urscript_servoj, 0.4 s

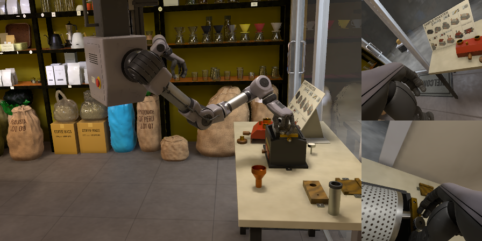R joints 42 -9 66 -42 -93 64, 638 -286 168, 0 0 -100, 40 -92 0, 34, tips 15 22 124, 23 71 125, 5 71 125, -11 40 66, -27 38 60. L joints 28 48 124 50 -104 25, 495 409 345, -1 -1 -100, -100 0 1, 40, tips 15 -19 124, 23 -74 125, 5 -75 126, -13 -75 122, -34 -75 109. Torso joints 478. Base. Camera -442 -1412 662, 44 86 -27, 88 -47 -5
servoj([0.7259, -0.1597, 1.1451, -0.7294, -1.6193, 1.1205]) # right
rq_move(163) # right
set_thumb([0.015, 0.022, 0.124]) # right
set_index([0.023, 0.071, 0.125]) # right
set_middle([0.005, 0.071, 0.125]) # right
set_ring([-0.011, 0.040, 0.066]) # right
set_little([-0.027, 0.038, 0.060]) # right
servoj([0.4878, 0.8353, 2.1586, 0.8641, -1.8109, 0.4419]) # left
rq_move(148) # left
set_thumb([0.015, -0.019, 0.124]) # left
set_index([0.023, -0.074, 0.125]) # left
set_middle([0.005, -0.075, 0.126]) # left
set_ring([-0.013, -0.075, 0.122]) # left
set_little([-0.034, -0.075, 0.109]) # left
set_torso([0.478])
set_base([0.000, 0.000, 0.0000])

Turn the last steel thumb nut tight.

servoj([0.7256, -0.1597, 1.1453, -0.7297, -1.6211, 1.1250]) # right
rq_move(182) # right
set_thumb([0.015, 0.027, 0.124]) # right
set_index([0.023, 0.066, 0.125]) # right
set_middle([0.005, 0.066, 0.125]) # right
servoj([0.4888, 0.8339, 2.1580, 0.8626, -1.8119, 0.4407]) # left
set_index([0.023, -0.075, 0.125]) # left
set_ring([-0.014, -0.075, 0.122]) # left
set_base([0.000, 0.000, 0.0002])
